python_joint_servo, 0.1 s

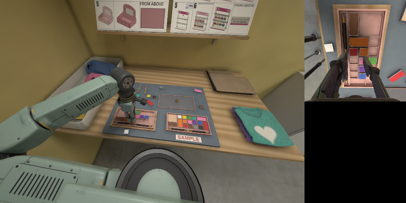R joints -97 100 80 135 75 90 51, 519 155 869, 0 -1 -100, 100 1 0, 38. Torso joints 618. Base. Camera 233 10 1343, 64 8 -76, 13 -99 0
arm.servo_j([-1.692, 1.744, 1.389, 2.350, 1.310, 1.574, 0.884])
arm.gripper.move(0.038)
torso.move(0.618)
base.move(0.000, 0.000, 0.000)

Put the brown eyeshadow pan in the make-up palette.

arm.servo_j([-1.570, 1.776, 1.391, 2.362, 1.295, 1.551, 0.743])
arm.gripper.move(0.039)
